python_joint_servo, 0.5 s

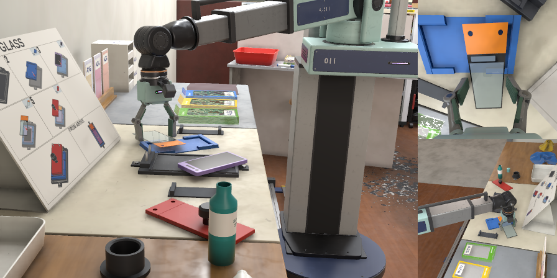R joints 50 83 177 83 5 -82 -84, 530 -535 13, 7 4 -100, 55 -84 1, 74. Torso joints 641. Camera 1732 -334 381, -95 -6 -29, -7 100 2
arm.servo_j([0.864, 1.445, 0.177, 0.083, 0.080, -1.428, -1.458])
arm.gripper.move(0.074)
torso.move(0.641)

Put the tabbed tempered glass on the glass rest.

arm.servo_j([0.865, 1.460, 0.176, 0.082, 0.082, -1.442, -1.405])
arm.gripper.move(0.057)
